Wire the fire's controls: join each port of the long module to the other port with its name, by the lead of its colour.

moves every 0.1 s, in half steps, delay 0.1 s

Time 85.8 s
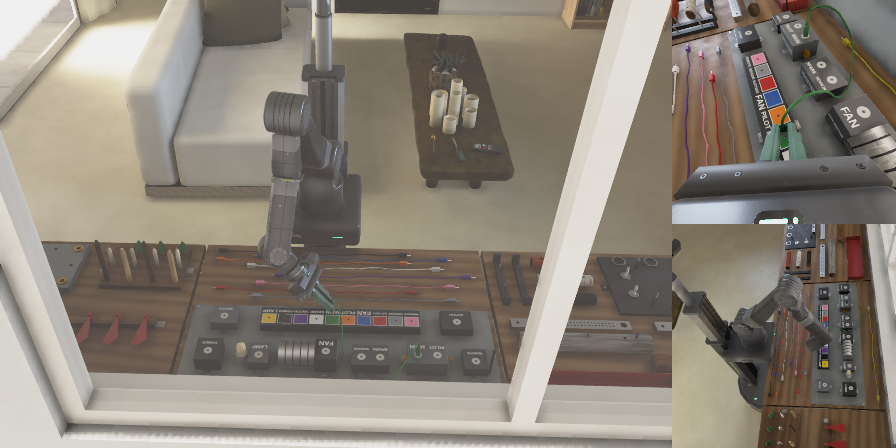C539 R499833576567571479470500405011e472700610

hold
R502498502
hold
R502500502
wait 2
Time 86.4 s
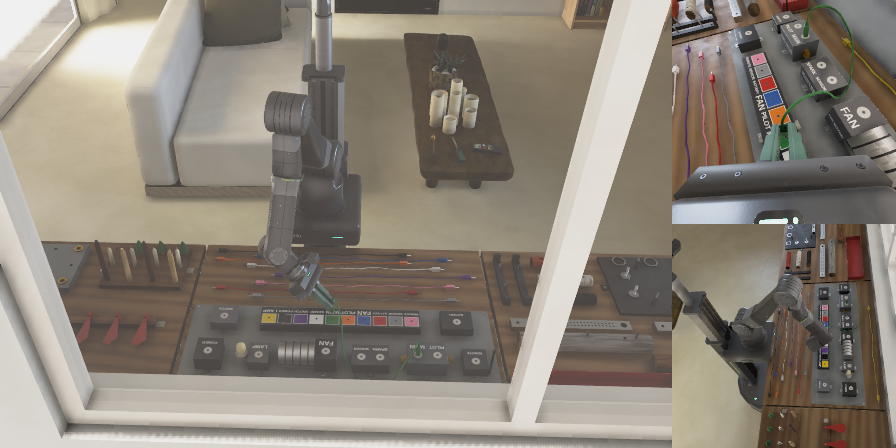C539 R499833576567571479470500405011e472700610

hold
R500510502
R500524502
R500526502
R500522502
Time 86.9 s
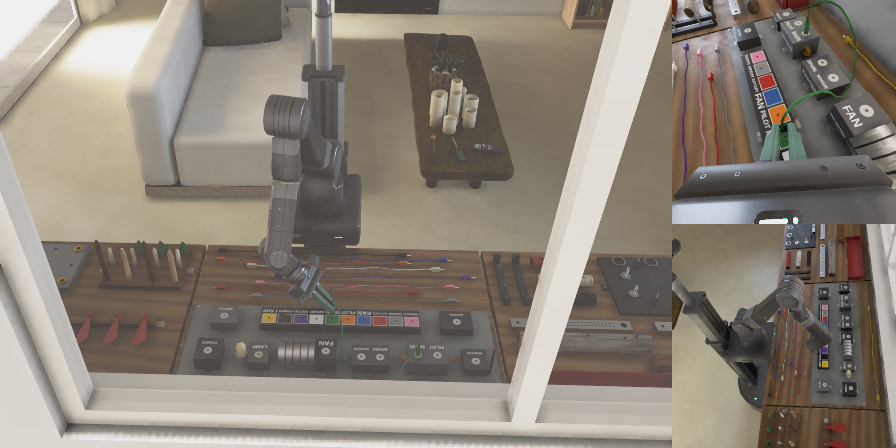C539 R499836576567571479470500405011e472703608

R500516502
R500516502
hold
hold
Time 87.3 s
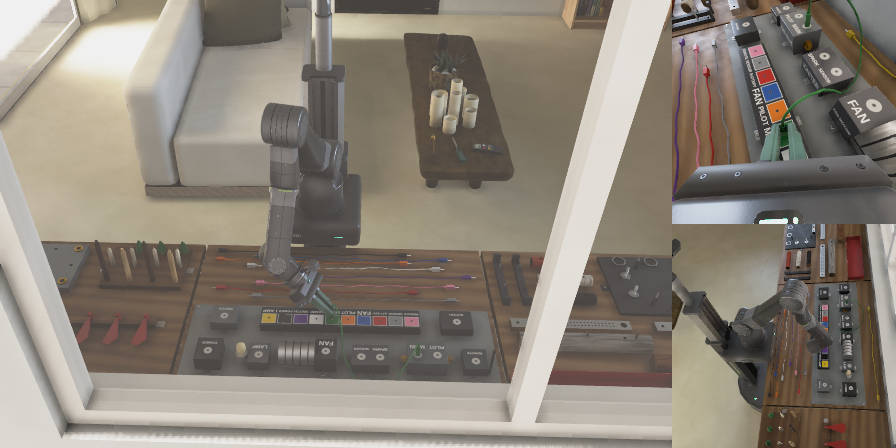C539 R499840576567571479470500405011e470706604

hold
R502512500
R504518499
R506524499501500504500
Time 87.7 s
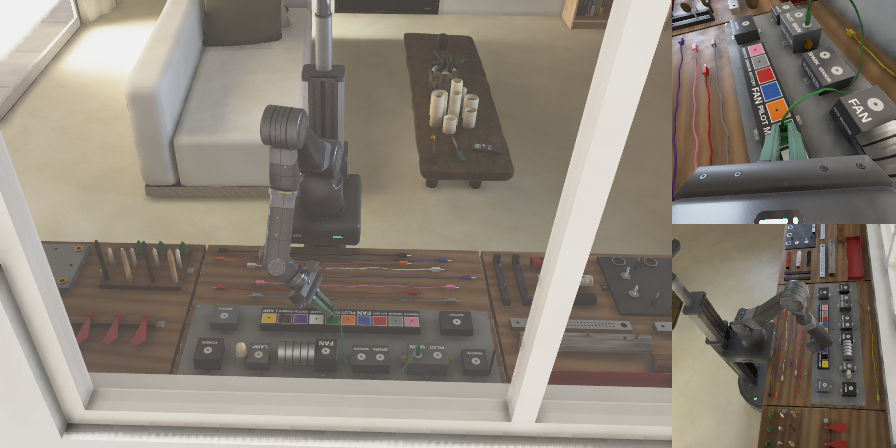C539 R499841576568571479470500404011e470707604

R506524501
R506526501
hold
hold
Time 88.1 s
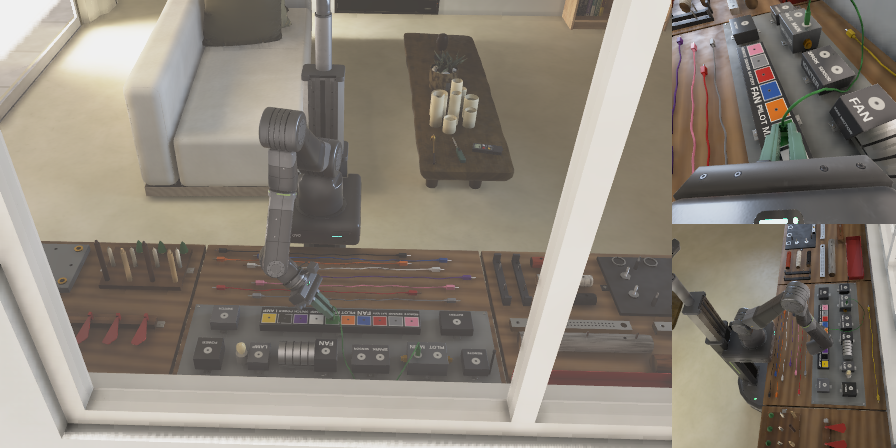C539 R499842576568570478470499405011e469708603

R502510502503500504500
R500498502
R500496502
hold
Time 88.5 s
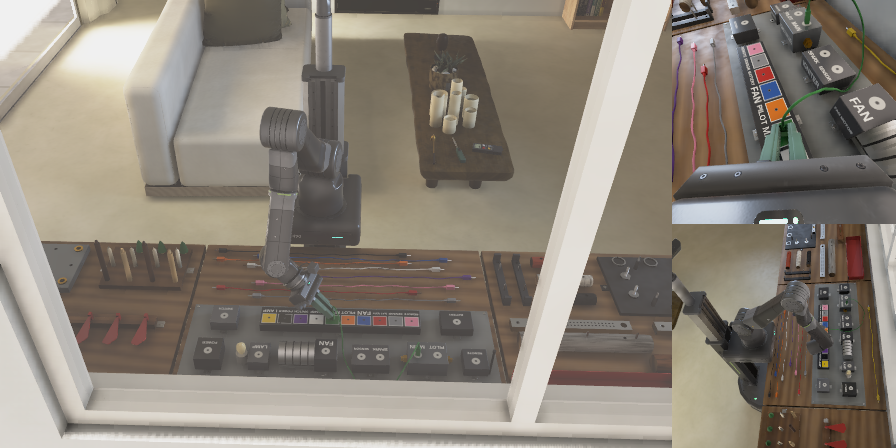C539 R499842576567571479470500405011e470708603

hold
R499496504500500498510
R499496504500500498509
hold
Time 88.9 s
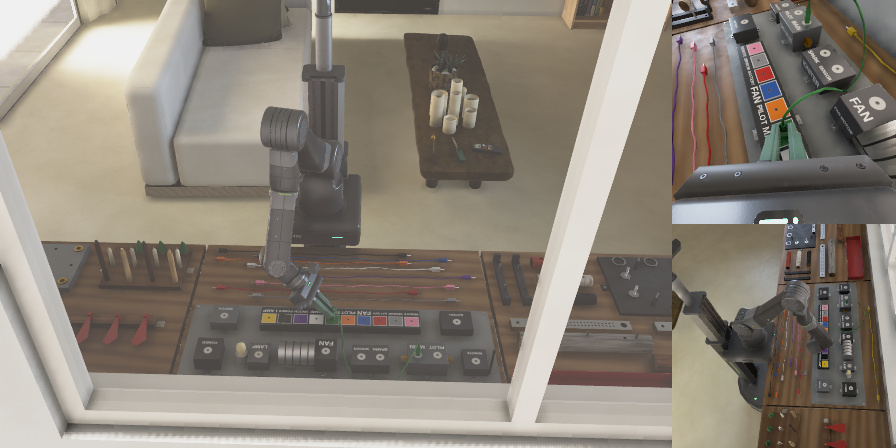C539 R499842576568571479470500405011e470707603

hold
R500498502
hold
hold
hold
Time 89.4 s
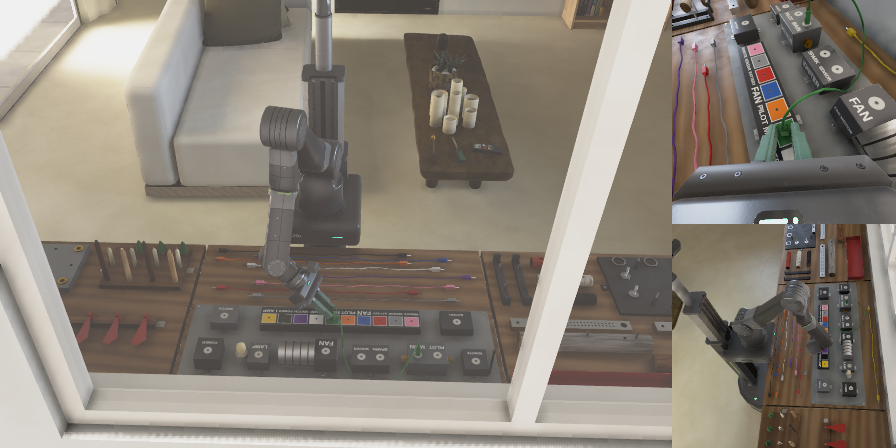C539 R499841576568571479470500405020e470707604

R491486504498500500508
R479468508498500502514
R468444512500498502500
R464424513501494506500
R469412510505490513500
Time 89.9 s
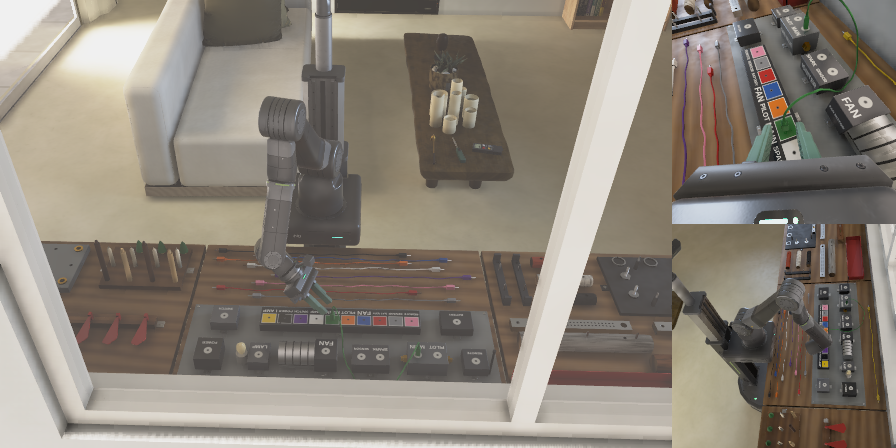C539 R495834577567571479471500404034e469701610

R476412504506486521500
R474420493505482528500
R466432482506480531500
R454450470506478531500
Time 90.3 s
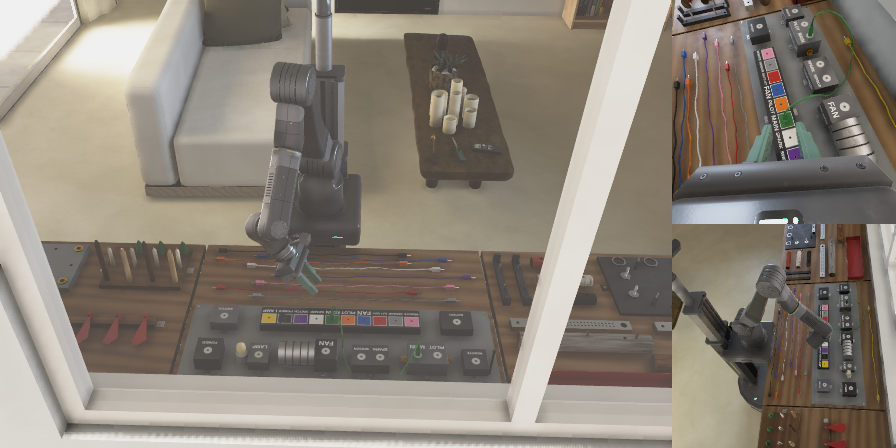C539 R488816578558581488480499402034e476687627

R439468459504478532500
R430482454502478532500
R428492455500478531500
R428500455500480531500
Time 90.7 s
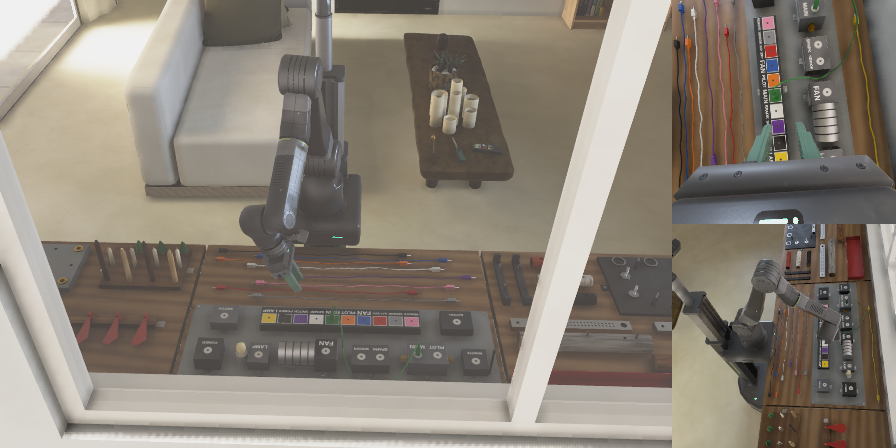C539 R475808569537593499497500400034e480685629

R428504455498480533500
R428506453496478533500
R428510455496478531500
R428514455494478532500
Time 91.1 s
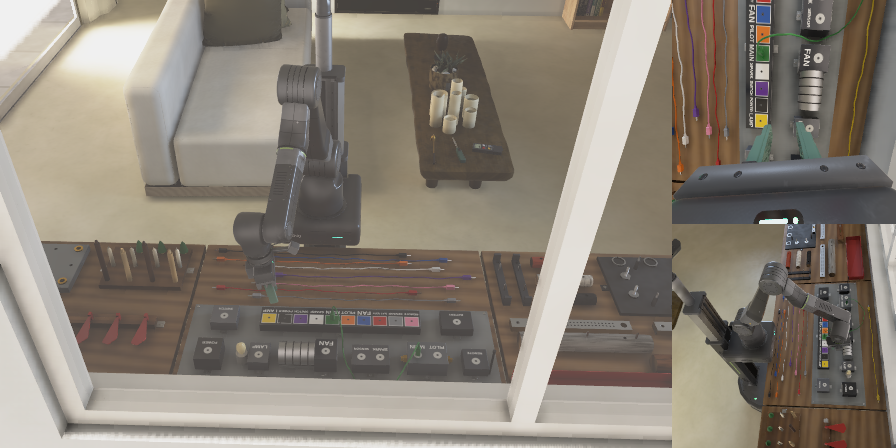C539 R459808558514599502513500401034e479689622

R430516452492478532500
R432522454491478530500
R434526453490478530500
R436532453488478531500
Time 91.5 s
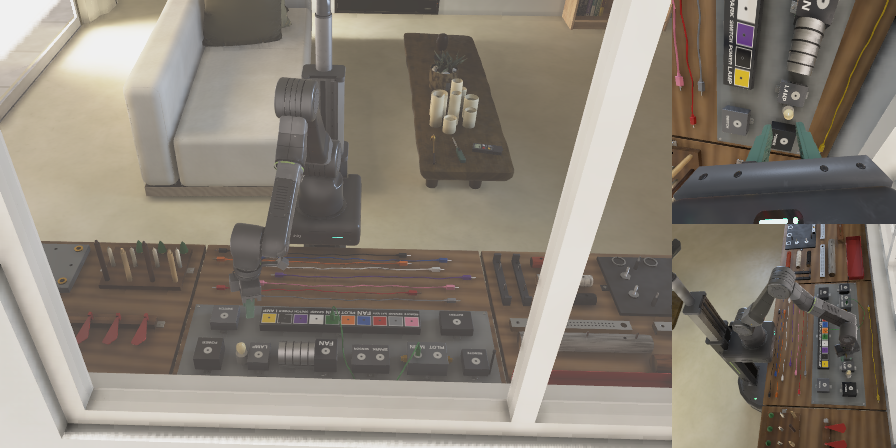C539 R444811547491600497530500404034e477695615

R438538453488480531500
R442546454485480529500
R449554455485478529500
R456560460485478527500
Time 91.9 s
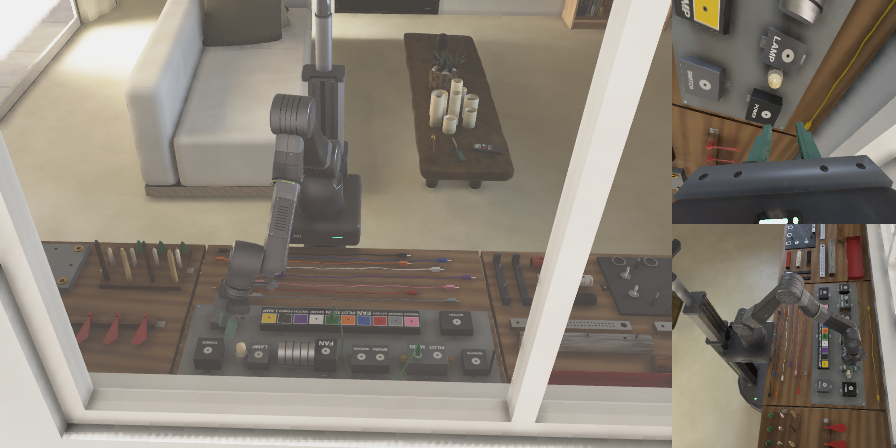C539 R430819536470594485544500410034e475702607

R464562460482480526500
R477562466484482523500
R487564472487484519500
R494560479488486512500
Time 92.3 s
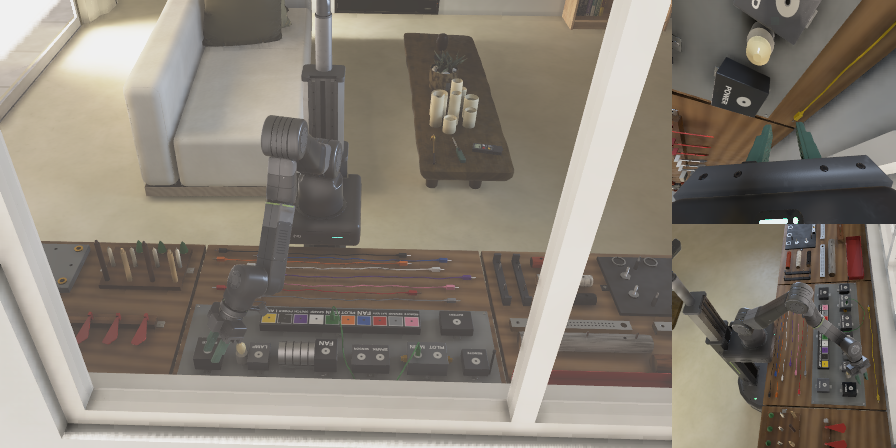C539 R422832527456585470557501418034e470713599

R497550486491490508500
R499536492494494503500
hold
hold
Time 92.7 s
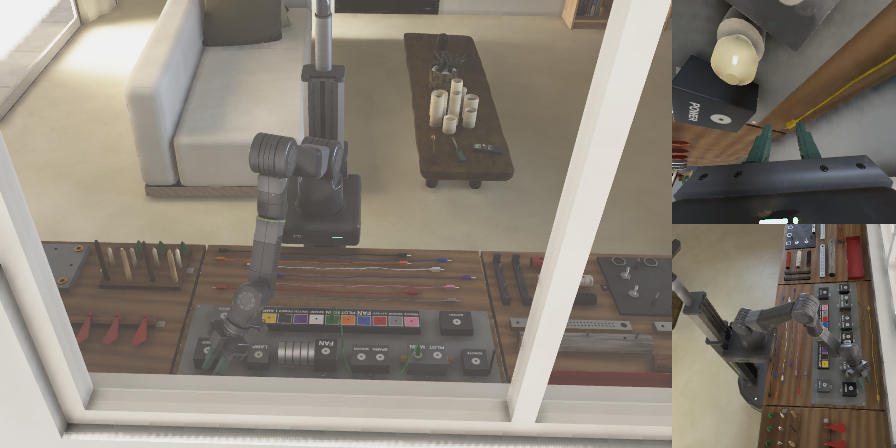C539 R421842523452579462563500422034e463721594

hold
hold
R490506490500502502500
R477512478500504502500
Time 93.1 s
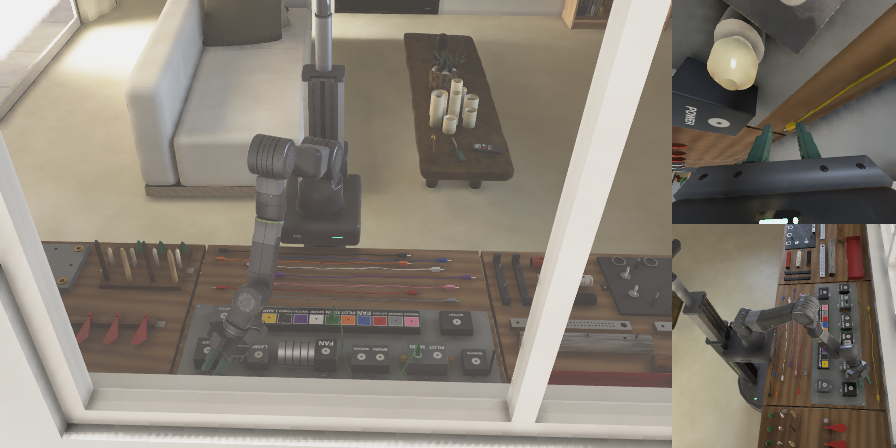C539 R421843523453579461563500422034e463721594

R467520468500506500500
R462522462500508500500
R460522461500508500500
R462522460498506500500
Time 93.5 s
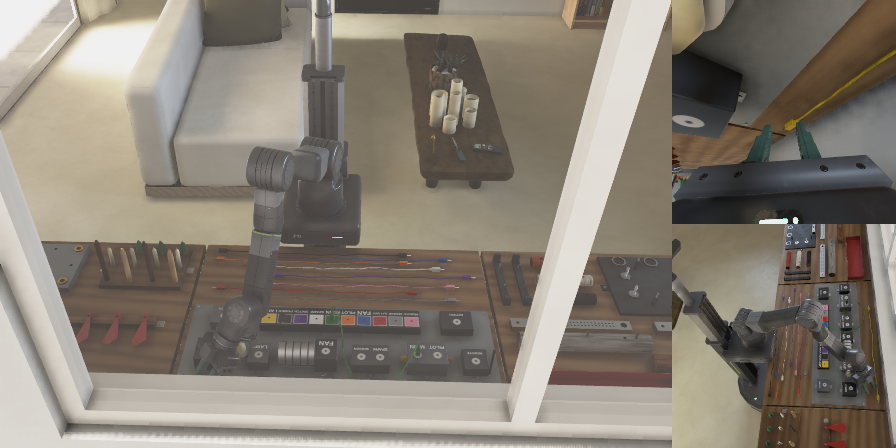C539 R414847516451579464559500420034e462729590

R470522469498504502500
R480522479500502502500
R491516487
R499510496
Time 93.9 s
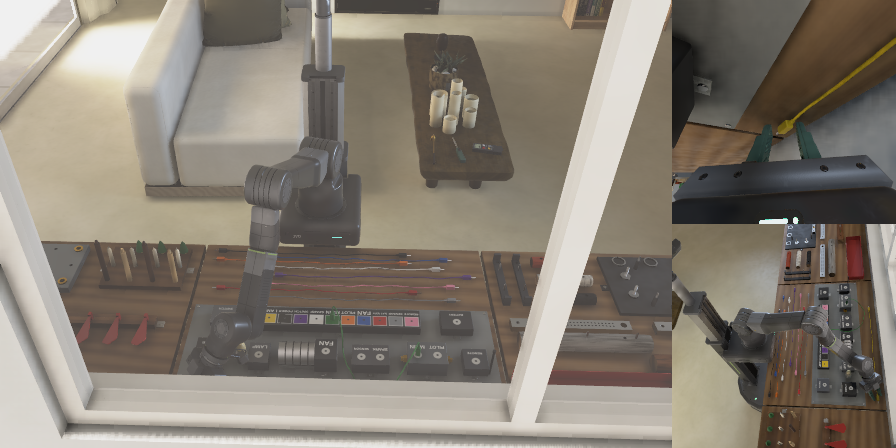C539 R407852508449579465557500418034e460739586

hold
hold
hold
R500502502500500500467
hold
